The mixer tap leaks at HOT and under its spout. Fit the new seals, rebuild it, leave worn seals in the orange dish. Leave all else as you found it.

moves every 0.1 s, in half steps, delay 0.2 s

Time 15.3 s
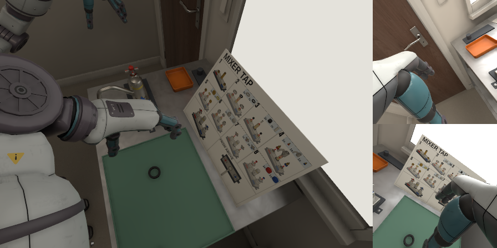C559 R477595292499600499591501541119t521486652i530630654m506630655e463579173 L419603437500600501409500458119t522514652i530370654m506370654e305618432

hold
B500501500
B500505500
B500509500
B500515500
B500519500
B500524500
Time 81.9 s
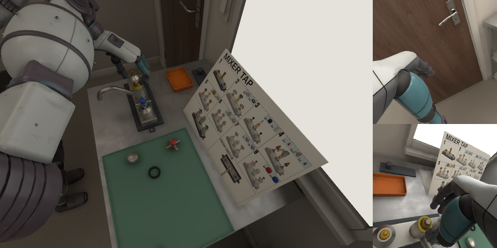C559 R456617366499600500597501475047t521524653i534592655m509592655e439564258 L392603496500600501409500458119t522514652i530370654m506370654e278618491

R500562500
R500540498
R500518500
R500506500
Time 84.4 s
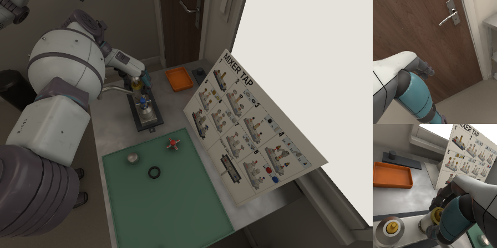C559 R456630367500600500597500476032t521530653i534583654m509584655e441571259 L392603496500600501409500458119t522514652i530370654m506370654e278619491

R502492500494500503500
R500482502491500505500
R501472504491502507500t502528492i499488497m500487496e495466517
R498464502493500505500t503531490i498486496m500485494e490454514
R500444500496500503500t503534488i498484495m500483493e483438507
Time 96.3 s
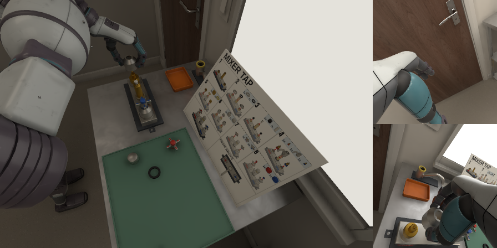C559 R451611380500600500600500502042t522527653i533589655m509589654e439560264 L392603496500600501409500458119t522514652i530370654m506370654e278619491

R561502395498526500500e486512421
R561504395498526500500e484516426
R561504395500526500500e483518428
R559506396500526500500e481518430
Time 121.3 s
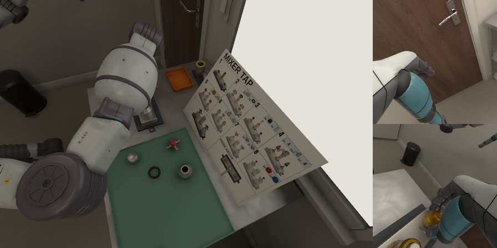C559 R447636388501600501426500568031t523532653i534584655m509583655e445592265 L392603496500600501409500458119t522514652i530370654m506370654e278618491

R496500501500532502500t501500500
R498500500500558500500t501500500i500501500m500501500e492478447
R500498498500578500500t501501500i500502500m500501500
R498496498502586500500t501499499i500503500m500503500e484450436
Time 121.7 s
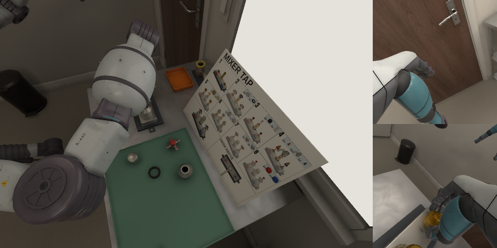C559 R447636388500600499438500578035t522529654i534584655m509584655e444590260 L392603496500600501409500459119t522514652i530370654m506370654e278618491

R498498500504580499500t501497499i500504500m500505500 Le500500500
R498498500504574499500t501496499m500504500
R498502500502572502500t500498500m500502500e490454475
R500498500502572500500t499500500
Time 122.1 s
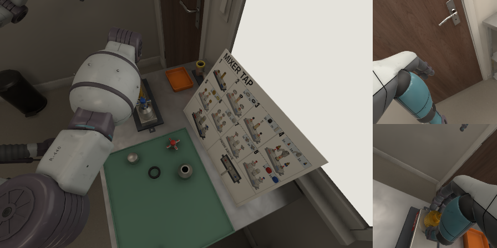C559 R447636388500600499490501599041t523527653i534588655m509588655e441581250 L392603496500600501409500458119t522514652i530370654m506370654e278618491

R498498500502572498500e498484500
R498500500502572498500t499502500e506516511 Le502506500
R500502500502578500500
R502500502500584500500
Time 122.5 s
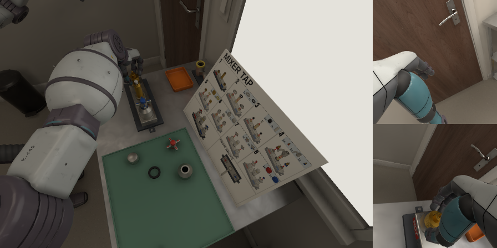C559 R447636388499600499533501594043t522526653i534589655m509589655e440575249 L392603496500600501409500458119t522514652i530370654m506370654e278618491

R500500502498590498500e508470564
R498498502498600498500
R500500502498608498500i500499500e507468606
R500502502498616498500e503470623
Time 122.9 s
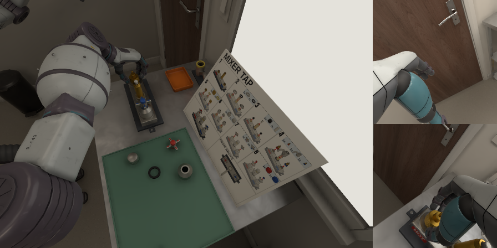C559 R447636388498600500579501561041t522527653i534589655m509589655e442575256 L392603496500600501409500458119t522514652i530370654m506370654e278618491

R500500502496618499500e493456635
R498500502496620499500e475418636
R500498502496620499500e460400632
R500494500496620499500e450402623
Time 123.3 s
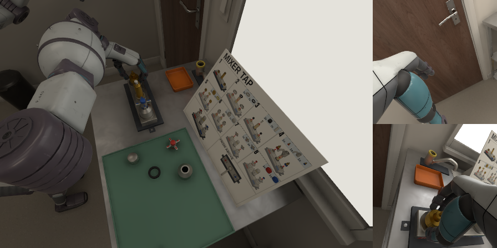C559 R447636388498600502597502477041t522527653i534588655m509589655e441565284 L392603496499600501409500458119t522514652i530370654m506370654e279619491

R500496500496614501500e452424607
R502496500496588501500e460446581
R502498502496560501500
R502498500496544501500e491500532
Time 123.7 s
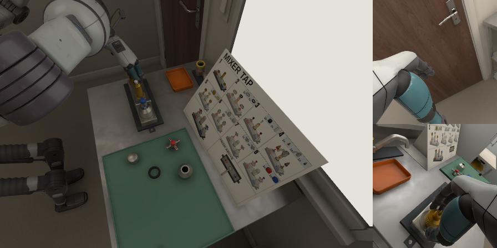C559 R447636388500600502551502414041t522527653i534588655m509589655e432549304 L392603496500600501409500458119t522514652i530370654m506370654e278618491

R500500500498540500500
R500500500500538500500e489490522
R498502500498536502500e458442541
R500498500500524500500e452432542
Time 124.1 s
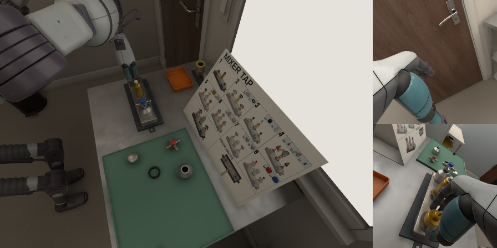C559 R447636388500600501521501402041t522527653i534588655m509589655e430549309 L392603496500600501409500458119t522514652i530370654m506370654e278619491

hold
R500498500500502500500
hold
hold
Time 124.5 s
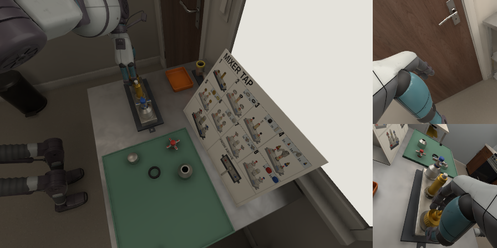C559 R446636389501600500507500400041t522527653i534589655m509589655e424540314 L392603496500600501409500458119t522514652i530370654m506370654e278619491

R500500500
hold
R502500498
hold
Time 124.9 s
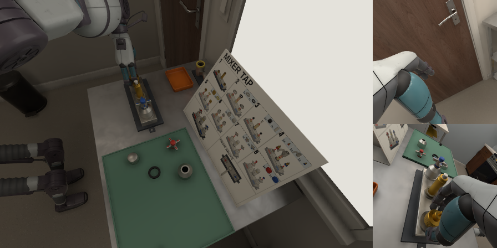C559 R447636388500600500507500400041t522527653i534588655m509589655e424540314 L392603496500600501409500459119t522514652i530370654m506370654e279619491

hold
hold
R500500500
hold
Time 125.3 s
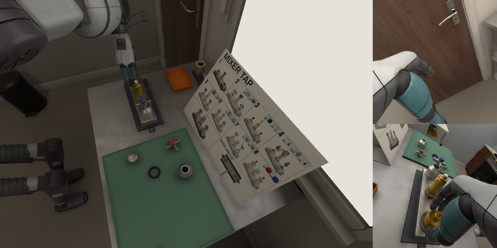C559 R447636388500600500507500400041t522527653i534588655m509589655e425540314 L392603496500600501409500458119t522514652i530370654m506370654e278619491

Rt499502501i500496500m500496500
R500500500500498500500t499505501i500494500m500494500
R500500500500490500500t499505500i500494500m500494500
R500500500500476500500t500502500i500497500m500494500
R500500500500452500500t500508498i499496499m500497498e510500472
R500500500500418500500t501516496i499493498m500493497e524512448
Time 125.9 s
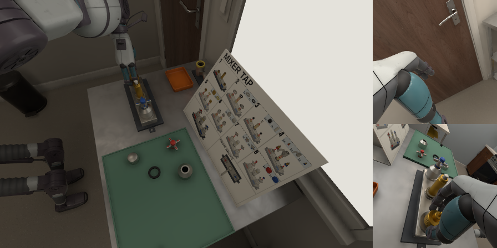C559 R447636388500600500512500401034t521530654i534584655m509584655e425540313 L392603496500600501409500458119t522514652i530370654m506370654e278619491

R500500500500392500500t501521494i498490497m500491496e534520422
R500498498502382498500t501522494i498489497m500490496
R500498498502382498500e530516392
R500498498502382500500i499490497e536538379
